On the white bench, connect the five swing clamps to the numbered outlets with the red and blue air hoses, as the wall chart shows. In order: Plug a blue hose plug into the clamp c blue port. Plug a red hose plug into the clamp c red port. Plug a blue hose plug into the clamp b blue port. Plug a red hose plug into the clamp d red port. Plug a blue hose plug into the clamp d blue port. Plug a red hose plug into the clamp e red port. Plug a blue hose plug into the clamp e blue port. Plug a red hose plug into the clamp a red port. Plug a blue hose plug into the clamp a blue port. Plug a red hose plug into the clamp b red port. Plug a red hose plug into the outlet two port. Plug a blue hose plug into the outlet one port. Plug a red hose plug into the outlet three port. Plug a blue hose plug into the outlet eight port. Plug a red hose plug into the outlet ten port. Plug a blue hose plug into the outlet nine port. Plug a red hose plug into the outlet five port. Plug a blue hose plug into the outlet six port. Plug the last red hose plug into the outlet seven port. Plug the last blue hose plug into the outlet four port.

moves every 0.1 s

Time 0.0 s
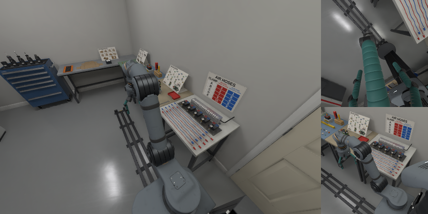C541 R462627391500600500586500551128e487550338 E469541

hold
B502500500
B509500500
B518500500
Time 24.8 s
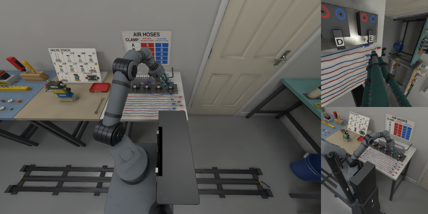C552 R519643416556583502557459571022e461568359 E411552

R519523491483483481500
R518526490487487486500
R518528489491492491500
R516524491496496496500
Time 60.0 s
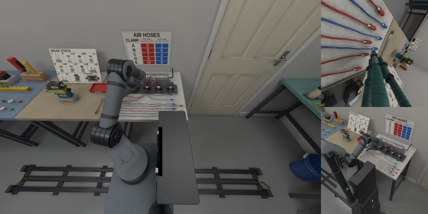C552 R414659397430571496470466411022e455568357 E411552

R474514489500509501500
R472516490500507500500
R480515497
R490513501
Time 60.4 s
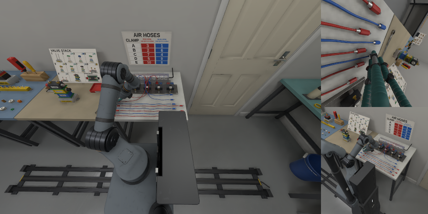C552 R404666395430571501463465414022e449569354 E411552

R497510501
R499505499
hold
hold
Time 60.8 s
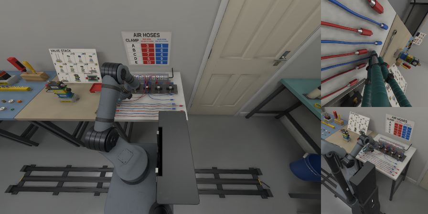C552 R403667395429571502463465414022e448571355 E411552

R500502499500500500490
R500502499500500500490
R499502499500500500479
hold
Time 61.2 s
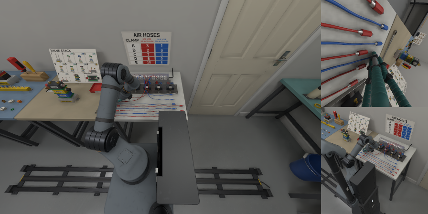C552 R403668394429571502463465414015e448571355 E411552

R499501500
hold
hold
hold
R499490500
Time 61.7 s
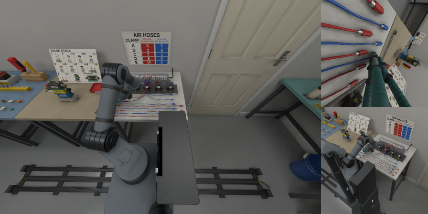C552 R403668394429571502463465414015e448571355 E411552

R501479501500499499500
R511468502502497497500
R522462503506494494500
R537463505511488489500
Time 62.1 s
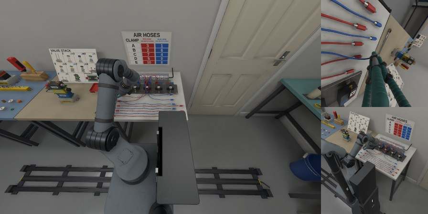C552 R408655395433574502465471411015e449562349 E411552

R548467507515484484500
R554471508517482482500
R556474508518481481500
R559479508518481481500
